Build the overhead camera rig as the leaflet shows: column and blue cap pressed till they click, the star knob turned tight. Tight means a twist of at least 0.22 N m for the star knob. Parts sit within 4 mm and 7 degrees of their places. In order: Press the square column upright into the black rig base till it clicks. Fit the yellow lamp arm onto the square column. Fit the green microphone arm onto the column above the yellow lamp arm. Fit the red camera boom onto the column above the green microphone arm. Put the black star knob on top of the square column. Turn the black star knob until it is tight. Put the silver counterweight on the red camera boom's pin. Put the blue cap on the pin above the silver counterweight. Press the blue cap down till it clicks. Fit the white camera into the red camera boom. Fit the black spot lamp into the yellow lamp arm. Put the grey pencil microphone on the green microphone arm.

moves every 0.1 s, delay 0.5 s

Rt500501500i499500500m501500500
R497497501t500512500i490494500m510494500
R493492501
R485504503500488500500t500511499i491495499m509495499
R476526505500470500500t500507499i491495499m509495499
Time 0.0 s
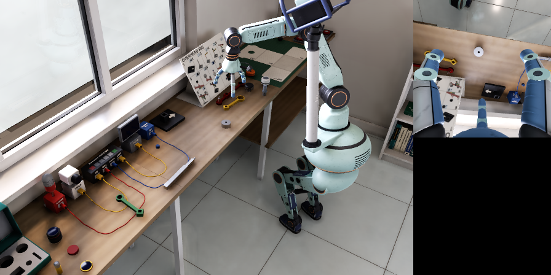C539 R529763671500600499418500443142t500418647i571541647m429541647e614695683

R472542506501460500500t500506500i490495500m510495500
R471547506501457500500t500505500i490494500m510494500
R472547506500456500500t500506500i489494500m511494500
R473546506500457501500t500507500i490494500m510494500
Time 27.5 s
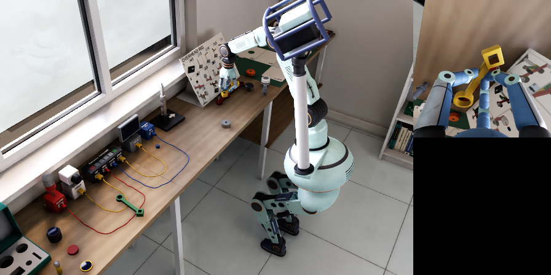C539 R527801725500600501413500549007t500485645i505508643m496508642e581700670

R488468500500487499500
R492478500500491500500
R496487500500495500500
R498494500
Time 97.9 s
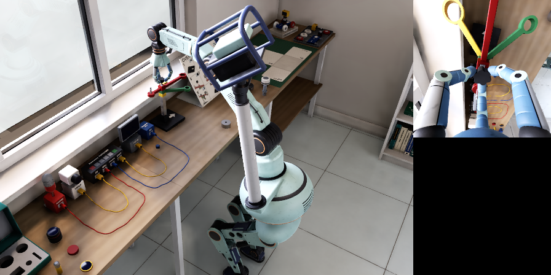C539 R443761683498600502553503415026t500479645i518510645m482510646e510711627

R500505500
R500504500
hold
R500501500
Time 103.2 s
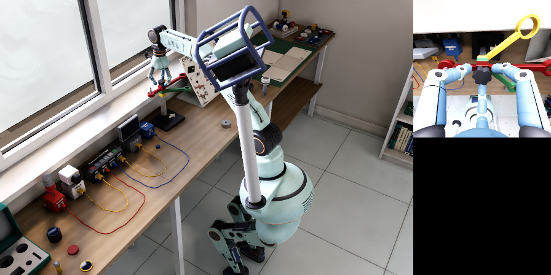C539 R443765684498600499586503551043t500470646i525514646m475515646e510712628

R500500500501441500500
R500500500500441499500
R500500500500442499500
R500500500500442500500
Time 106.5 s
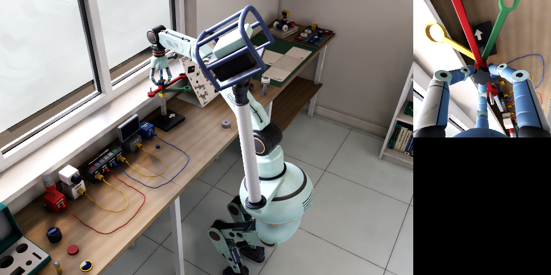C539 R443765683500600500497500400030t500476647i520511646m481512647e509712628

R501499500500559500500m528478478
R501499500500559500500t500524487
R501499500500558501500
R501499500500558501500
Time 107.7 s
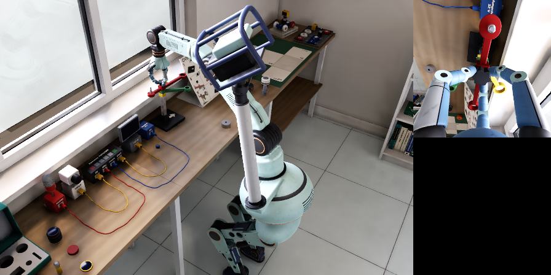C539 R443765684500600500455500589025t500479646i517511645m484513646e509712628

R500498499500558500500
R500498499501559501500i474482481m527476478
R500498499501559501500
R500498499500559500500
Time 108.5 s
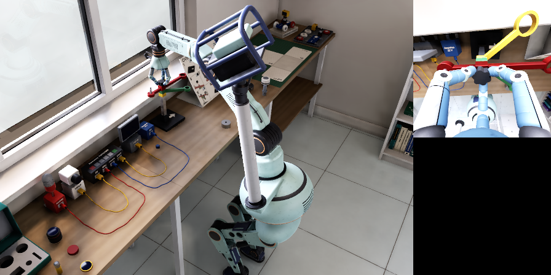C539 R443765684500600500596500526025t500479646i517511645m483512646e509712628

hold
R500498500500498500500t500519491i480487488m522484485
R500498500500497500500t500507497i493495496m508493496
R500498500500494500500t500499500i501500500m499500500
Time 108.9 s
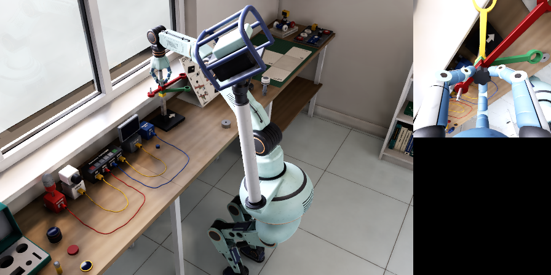C539 R443765684500600500590500456025t500478646i517510645m483512646e509712628

R500499499500488500500t500497500i503501500m498501500
R500499499500470500500t500495500i504502500m496502500
R500499500500451500500t500494500i506502500m493503500
R500500500500444499500t500494500i507502501m494502500
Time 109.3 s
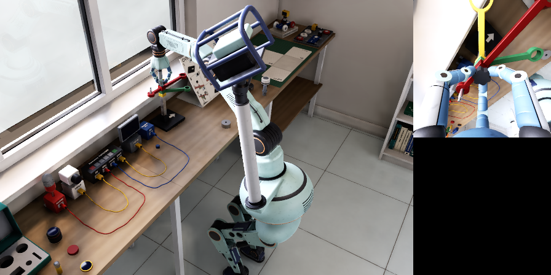C539 R443765684500600500589500454025t500478646i517511645m483512646e509712628

R500501500500443499500t500498500i505502501
R500501500500442500500i502501501
R500500500500441500500
R500500500500441500500
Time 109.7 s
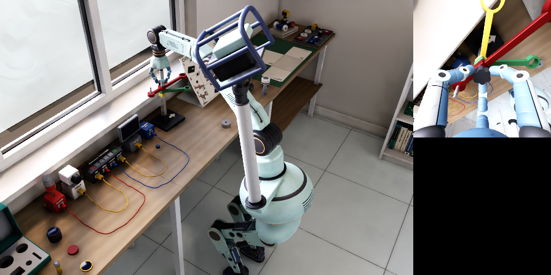C539 R443765683500600500597500478032t500475646i520513646m481513646e509712628

R500500500500442500500
R500500500500442500500
R500500500500442499500
R500500500500442499500
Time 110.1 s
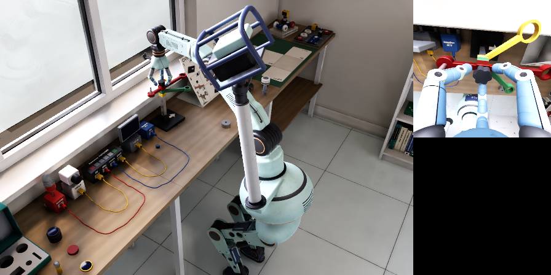C539 R443765683500600500580500560043t500470646i526515646m475515646e509712628

R500500500500442500500
R500500500500442500500
R500500500500442499500
R500500500500441499500
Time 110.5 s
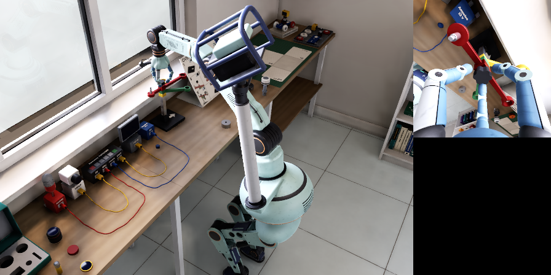C539 R443765683500600500504500600043t500471646i526515647m475515646e509712628

R500500500500442500500
R500500500500442500500
R500500500500441499500
R500500500500441499500
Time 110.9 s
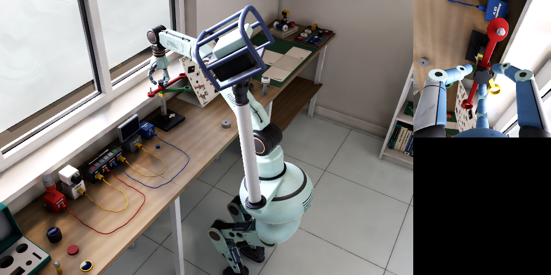C539 R443765683500600500426500567043t500471646i526515647m475515646e509712628

R500500500500441500500
R500500500500442500500
R500500500500442499500
R500500500500442499500
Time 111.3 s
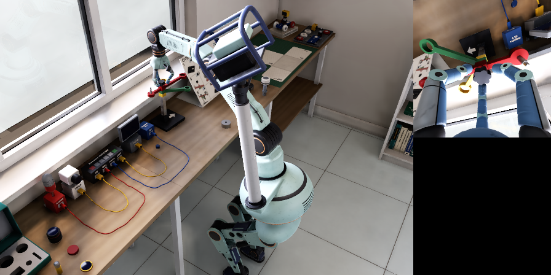C539 R443765683499600500401499485043t500471646i526515647m475515646e509712628

R500500500500442500500
R500500500500441500500
R500500500500446500500
R500500500500466500500
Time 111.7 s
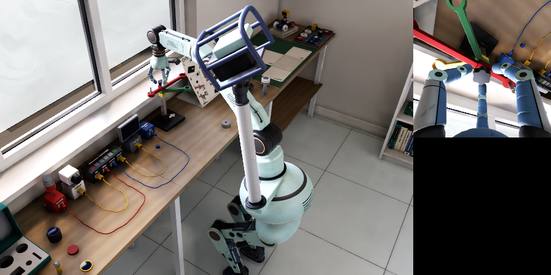C539 R443765683500600500449500414043t500471646i526515647m475515646e509712628

R500500500500488500500
hold
R500500500
Rt500504500i496497500m503497500
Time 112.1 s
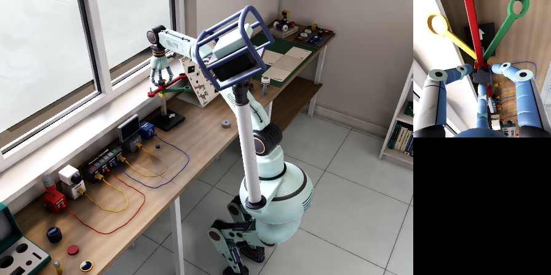C539 R443765683500600500534500406043t500471646i526515647m475515646e509712628

R500500500500502500500
R500500500500503500500i496497500m503498500
R500500500500506500500t500504500i495498500m504498500
R500500500500512500500i495498500m504498500
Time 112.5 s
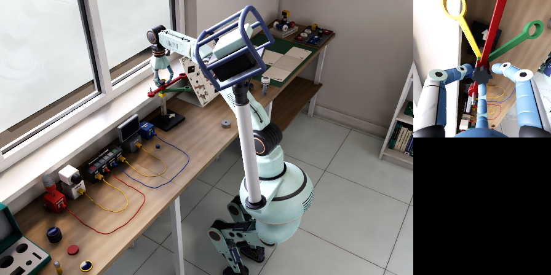C539 R443765683500600500561500421043t500471646i526515647m475515646e509712628

R500500500500531500500t500504500i495498500
R500500500500549500500t500499500i500500499m504498500
R500500500500556501500t500504499i494496497m505496498
R500500500501557501500t500514494i481489490m517489491
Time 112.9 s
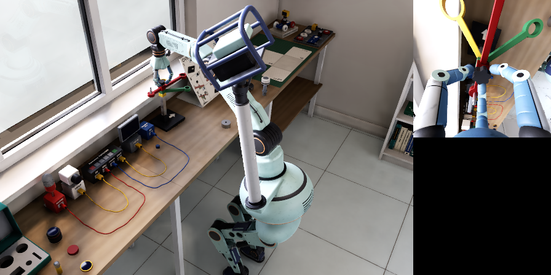C539 R443765683500600500559500419035t500475646i522512647m478513646e509712628

R501500501500558500500t500524488i471484481m527482481
R500499501500559500500t500526486i469483479m530480478
R500499501500559500500m529480478
R501499500500558500500i471482479
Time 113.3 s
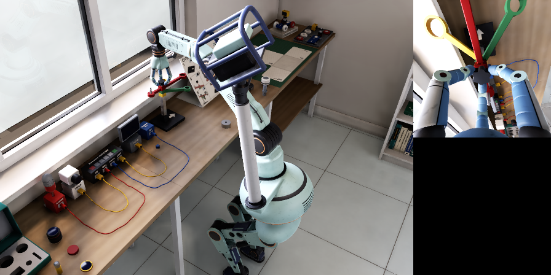C539 R443765683500600500508500400030t500476647i520511647m481512647e509712628

R501498500500558500500m528480479
R501498500500558500500
R501498500500559501500
R502498500500559501500
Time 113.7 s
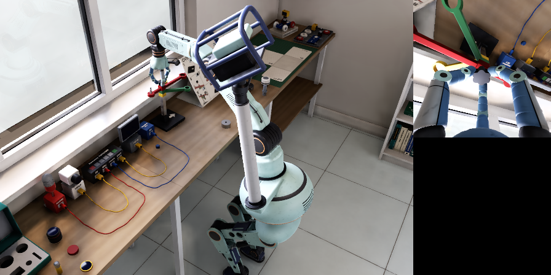C539 R443765683500600500428500431026t500478646i517510646m483512646e509712628

R502498500500559500500m527479478
R501498500500558500500
R501498499500558500500
R502498499500559500500
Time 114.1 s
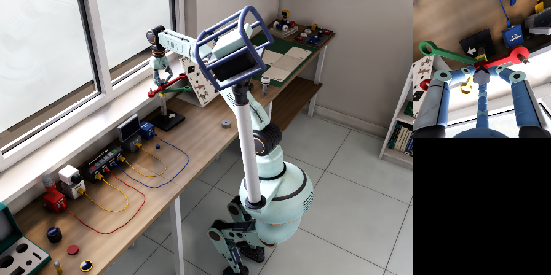C539 R442765684500600500401500511025t500478646i516510646m483512646e509712628

R501498499500559501500
R501498499500558501500
R501498499500557500500
R501498499500558500500i472481480m527478479
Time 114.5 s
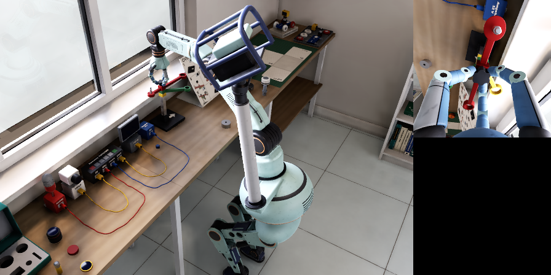C539 R442766684500600500446500584025t500478646i516510646m483512646e509712628

R501498498500559501500
R500498498500558501500
R500498499500558500500
R500498499500559500500
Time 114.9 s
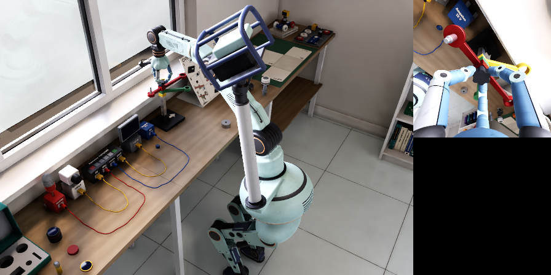C539 R443766684500600500531500595025t500478646i517510646m483511646e509712628

R500498499500558501500
R500498499500554501500
R499498499500533500500
R499498500500512500500m526477479
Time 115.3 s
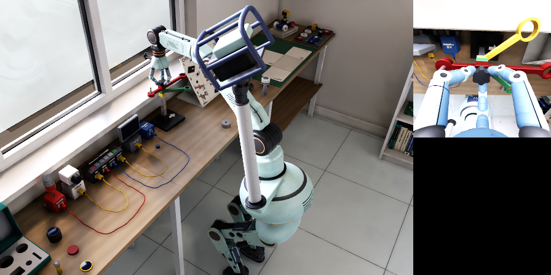C539 R443766684500600500593500536025t500478646i517510646m483511646e509712628

hold
hold
Rt500519490i479485486m522484485
R499498500501497500500t500507497i492495496m508494496
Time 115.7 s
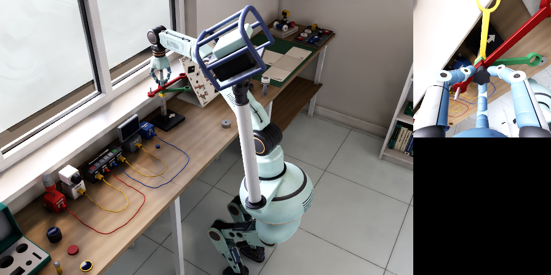C539 R443766684500600500591500458025t500478646i517510646m483511646e509712628

R499498500501493500500t500499500i501500500m499501500
R499498500500487500500t500497500i503501500m498502500
R500498499500469500500t500495500i504501500m496502500
R500499500500451500500t500493500i507502500m494503500
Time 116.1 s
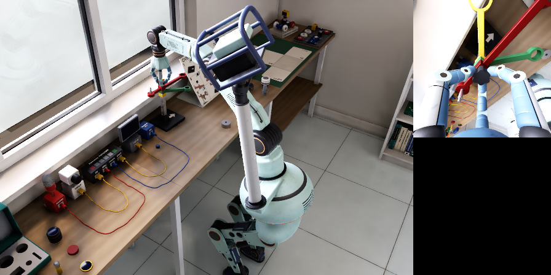C539 R443766684500600500588500453025t500478646i516510646m482511646e509712628

R500500500500443500500t500496501i508502500
R500501500500442499500i506502500
R500500500500442499500i502501500
R500500500500441500500
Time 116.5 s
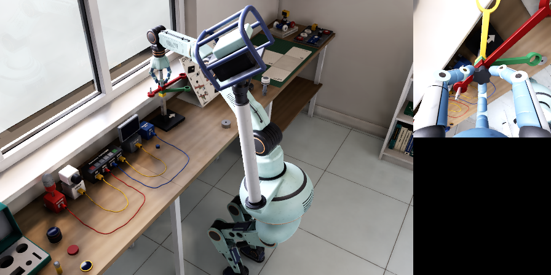C539 R443765684500600500595500468031t500476646i519513647m480512646e509712628

R500500500500441500500
R501500500500442499500
R500500500500442499500
R500500500500441500500
